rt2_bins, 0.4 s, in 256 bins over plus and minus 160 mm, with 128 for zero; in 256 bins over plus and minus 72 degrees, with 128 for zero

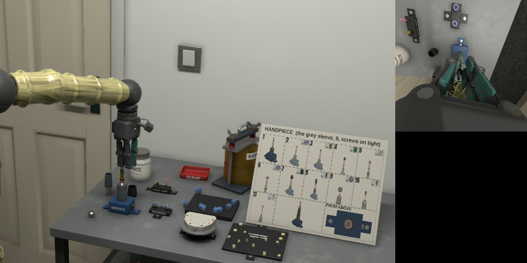R 640 -226 184, 0 0 -100, -57 -82 0, 14. Base. Camera 562 -1902 896, 17 93 -34, 99 -16 5

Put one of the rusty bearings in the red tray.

0 128 128 130 128 128 128 255 128 128 128
